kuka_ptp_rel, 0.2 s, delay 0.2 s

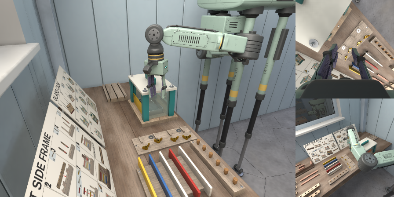R joints -81 102 79 105 -103 -101 116, 639 225 921, -5 5 -100, -62 78 7, 41. Torso joints 617. Base. Camera 921 868 1252, -31 -84 -45, -94 35 -1

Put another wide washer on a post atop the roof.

PTP_REL {A1 1.21, A2 -2.69, A3 3.81, A4 -1.20, A5 5.01, A6 3.01, A7 11.22}
SET_torso({t1 -0.9})
